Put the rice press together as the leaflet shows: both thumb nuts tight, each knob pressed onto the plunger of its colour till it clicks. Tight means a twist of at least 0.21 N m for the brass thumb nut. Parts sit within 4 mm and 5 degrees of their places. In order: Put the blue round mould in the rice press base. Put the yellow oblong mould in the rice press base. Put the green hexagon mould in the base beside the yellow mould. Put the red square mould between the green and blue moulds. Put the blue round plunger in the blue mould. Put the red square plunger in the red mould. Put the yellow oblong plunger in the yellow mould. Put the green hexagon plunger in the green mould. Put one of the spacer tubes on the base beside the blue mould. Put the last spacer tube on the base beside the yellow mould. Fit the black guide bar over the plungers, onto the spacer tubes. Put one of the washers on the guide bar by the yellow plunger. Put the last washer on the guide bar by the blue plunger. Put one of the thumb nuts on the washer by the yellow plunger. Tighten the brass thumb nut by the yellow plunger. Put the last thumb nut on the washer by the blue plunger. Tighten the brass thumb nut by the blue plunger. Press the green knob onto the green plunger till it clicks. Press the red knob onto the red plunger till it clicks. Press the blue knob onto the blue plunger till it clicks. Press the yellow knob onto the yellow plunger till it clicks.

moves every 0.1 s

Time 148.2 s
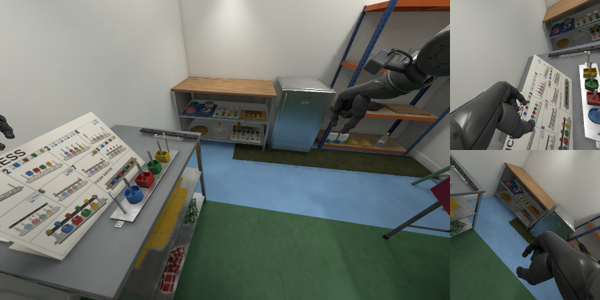C539 R579551339500600501490499599012t514528625i515566626m506543574r490541566l478539560e627535259 L367550316507600504552500414021t515478624i515429625m506457574r490460566l479461560e364553236 E494533

L445499492501493500500e497499486
L444499491501493500500
L446499492501493500500
L445499492501492500500
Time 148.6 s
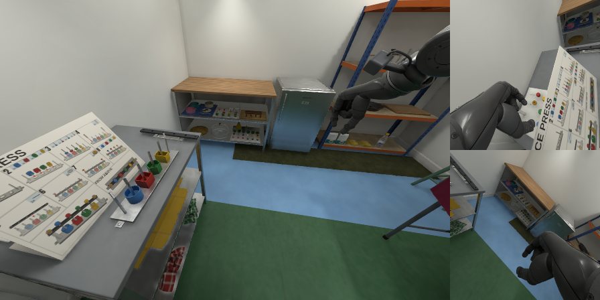C538 R579551340500600501490499599012t514528625i515566626m506543574r490541566l478539560e627535259 L343550313508600505560500420021t515478624i515429625m506457574r490460566l479461560e363553232 E494533

L446499493501493500500
L446499493501493500500
L446501493501493500500
L446504492501492500500
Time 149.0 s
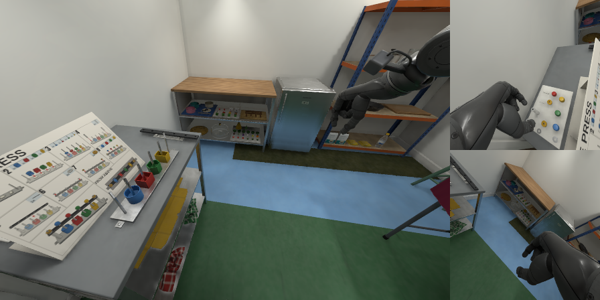C538 R579551340500600501490499599012t514528625i515566626m506543574r490541566l478539560e627535259 L320551310509599507568500427021t515478624i515429625m506457574r490460566l479461560e364551235 E494533

L449513493501491500500
L455524494501490500500
L465536495502488500500
L477546497502487500500e494515482
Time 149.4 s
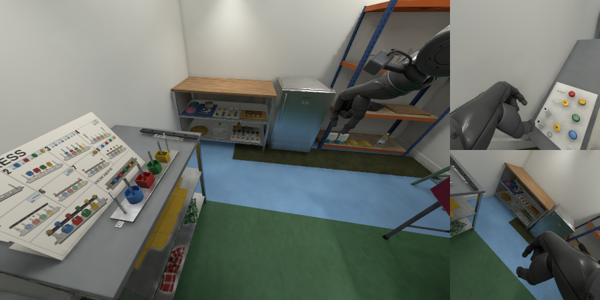C538 R579551340500600501490499599012t514528625i515566626m506543574r490541566l478539560e627535258 L303563307509599510579499438021t515478624i515429625m506457574r490460566l479461560e364551238 E494533

L488552498502487500500e493518473
L497553499502489499500
L501553500502490499500
L501552499502490499500
